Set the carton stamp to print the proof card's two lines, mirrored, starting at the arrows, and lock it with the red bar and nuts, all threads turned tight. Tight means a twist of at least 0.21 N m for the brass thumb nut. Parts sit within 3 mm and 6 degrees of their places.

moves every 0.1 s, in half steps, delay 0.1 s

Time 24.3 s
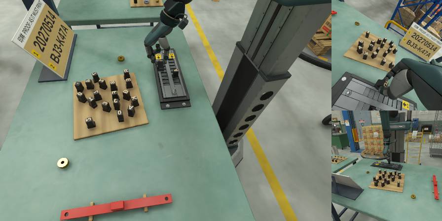C553 R499610390522597489402522500007t515532624i516562625m507545562e497466395

R523504520513474515500t502511497
R515506514509484510500
R509510510506490504500
R506514504505492503500
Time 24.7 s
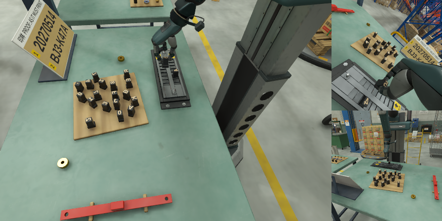C553 R503611395512599500402512484007t516532624i516562625m507545562e494472397

R503516501
R500516500
R500512500
hold
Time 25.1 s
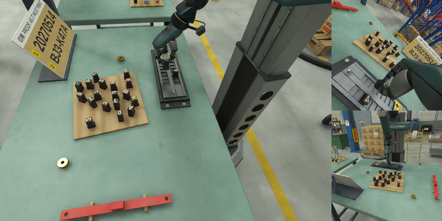C553 R503614395512599502403512481007t516532624i516562625m507545562e493476397

hold
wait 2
R499516503498502507500
R501532502496502514500
R500538500
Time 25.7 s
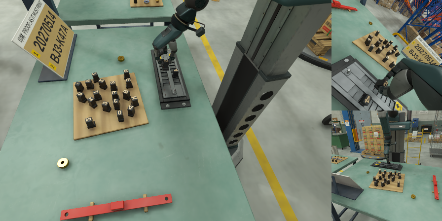C553 R503616396510599502402510482007t516532624i516562625m507545562e492479397

R501536497
R499526498
R500516500
R504508505500502500500
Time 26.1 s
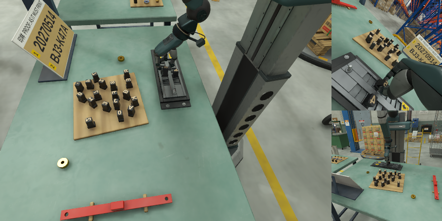C553 R503623395506600501402506482007t516532624i516562625m507545562e490490397

R507504508
R504504505500502500500
R501508502
R499508496500498500500
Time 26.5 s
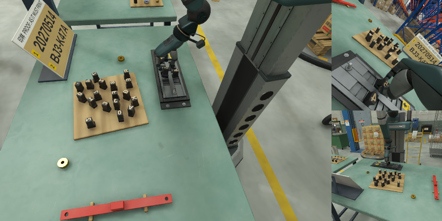C553 R504625396506600500402506483007t516532624i516562625m507545562e489491398

R496506493
R495506491500496500500
R495504491
R496502493500498500500
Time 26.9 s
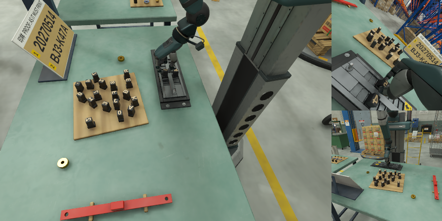C553 R503626395506600501402506481007t516532624i516562625m507545562e489493396

hold
hold
hold
Rt501505498i501494498
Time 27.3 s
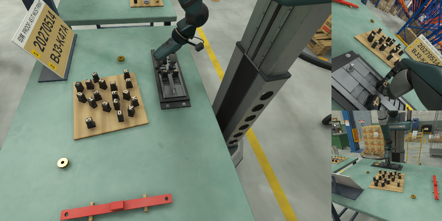C553 R503626394506600501402506480007t516532624i516562625m507545562e490493396

R499498498t499500500i500500501
Rt500498500i500502500
Rt500496500i500504500
Rt500496500i500504499
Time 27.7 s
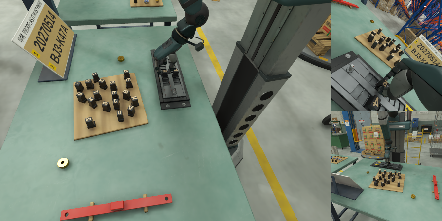C553 R503626394506600501402506480009t516530624i516564626m507545562e490492395

hold
Ri500503500m500499503
Rm500499506
R501496502t500499500
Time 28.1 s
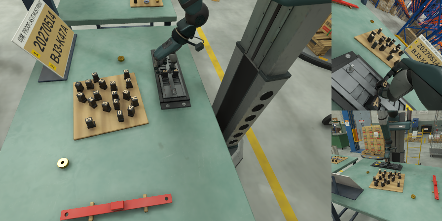C553 R503626394506600501402506480014t516527624i516568625m507544564e490492395

R501476502m500500506
R496454499i499500500m499500506
R475438489500496500500
R452434476501492497500t499499501
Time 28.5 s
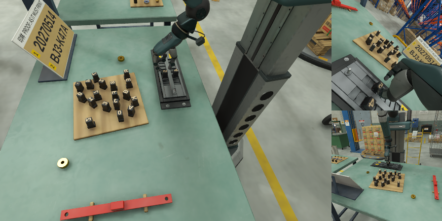C553 R502619394506600501402506480015t516526624i515568625m506543572e490487396

R424456462503490497500m500500502
R400480451503488497500
R390494446505486496500
R389498444505486496500
